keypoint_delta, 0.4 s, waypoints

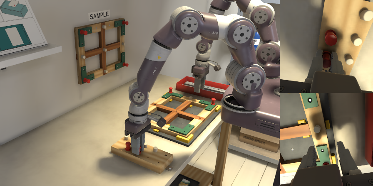R 312 561 1341, 0 100 0, 56 0 83, 46. L 2 609 872, 1 100 0, 56 0 83, 18. Base. Camera 647, 1 40 91, 100 -2 0

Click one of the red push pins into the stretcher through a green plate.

R501500500498499500499499500 L509450507490499486511499516 B500500500
